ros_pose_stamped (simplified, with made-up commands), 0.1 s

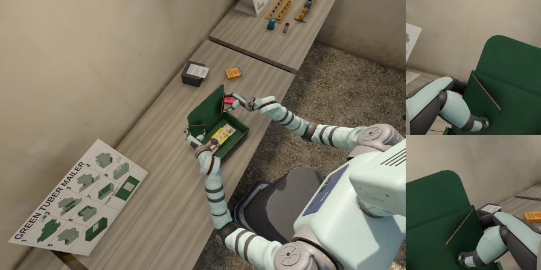R 597 -86 176, 45 78 -44, 86 -51 -2, 42, tips 12 14 104, 18 68 105, 4 71 105. L 598 79 176, 44 -79 -44, -87 -49 2, 43, tips 12 -14 105, 18 -68 105, 3 -71 105. Base. Camera 309 301 937, 30 -26 -92, -72 -69 -4
right_pose: {position: {x: 0.5969, y: -0.0857, z: 0.1757}, orientation: {x: -0.738, y: -0.417, z: -0.456, w: 0.270}}
right_gripper: {position: 0.0422}
right_thumb: {thumb_x: 0.0121, thumb_y: 0.0144, thumb_z: 0.1040}
right_index: {index_x: 0.0179, index_y: 0.0679, index_z: 0.1046}
right_middle: {middle_x: 0.0041, middle_y: 0.0705, middle_z: 0.1050}
left_pose: {position: {x: 0.5984, y: 0.0792, z: 0.1763}, orientation: {x: 0.734, y: -0.423, z: 0.454, w: 0.274}}
left_gripper: {position: 0.0430}
left_thumb: {thumb_x: 0.0120, thumb_y: -0.0139, thumb_z: 0.1047}
left_index: {index_x: 0.0178, index_y: -0.0683, index_z: 0.1053}
left_middle: {middle_x: 0.0033, middle_y: -0.0708, middle_z: 0.1049}
base: {forward: 0.0000, left: 0.0000, turn_left: 0.000}

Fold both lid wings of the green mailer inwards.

right_pose: {position: {x: 0.6024, y: -0.0796, z: 0.1752}, orientation: {x: -0.701, y: -0.473, z: -0.437, w: 0.306}}
right_gripper: {position: 0.0396}
right_thumb: {thumb_x: 0.0130, thumb_y: 0.0176, thumb_z: 0.1041}
right_index: {index_x: 0.0179, index_y: 0.0678, index_z: 0.1045}
right_middle: {middle_x: 0.0030, middle_y: 0.0705, middle_z: 0.1050}
left_pose: {position: {x: 0.6038, y: 0.0731, z: 0.1756}, orientation: {x: 0.699, y: -0.479, z: 0.431, w: 0.310}}
left_gripper: {position: 0.0401}
left_thumb: {thumb_x: 0.0131, thumb_y: -0.0179, thumb_z: 0.1047}
left_index: {index_x: 0.0178, index_y: -0.0692, index_z: 0.1053}
left_middle: {middle_x: 0.0033, middle_y: -0.0708, middle_z: 0.1048}
base: {forward: 0.0000, left: 0.0001, turn_left: 0.000}
